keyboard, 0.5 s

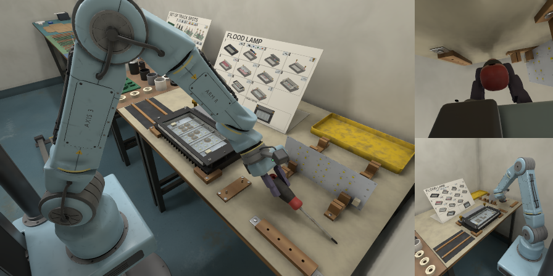R 154 441 360, 48 70 -53, 74 0 67, 32. Base. Camera 499, -2 61 79, 100 3 0

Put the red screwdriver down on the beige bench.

> a5 f34 w5 x7
